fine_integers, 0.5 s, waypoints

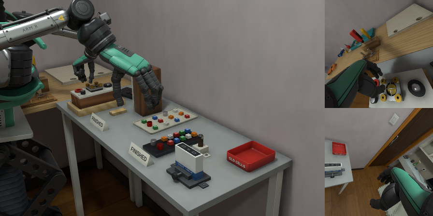R 261 -479 343, 1 -1 -100, 77 -63 1, 60, tips 15 9 124, 21 84 125, 4 84 125, -12 85 122, -27 87 109. L 395 382 131, 1 0 -100, 48 -88 0, 24, tips 15 -27 125, 24 -66 125, 7 -66 125, -10 -40 66, -21 -39 60. Base. Camera -43 -1186 645, 43 82 -39, 88 -47 -3
26108,-47877,34308,28241,13399,15,5994,1517,940,12421,2097,8422,12543,406,8446,12530,-1240,8507,12168,-2744,8654,10937,39509,38235,13087,-30423,-7819,-91,2439,1480,-2682,12461,2375,-6624,12510,658,-6618,12531,-980,-4015,6594,-2139,-3937,5951,0,0,0

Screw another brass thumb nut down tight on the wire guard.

26123,-47872,34301,28244,13401,13,6045,1521,881,12443,2095,8460,12551,407,8465,12533,-1243,8487,12167,-2743,8659,10935,39515,38196,11682,-30439,-7778,-45,2451,1496,-2645,12459,2376,-6588,12548,660,-6612,12534,-985,-4007,6594,-2118,-3939,5957,7,14,-1
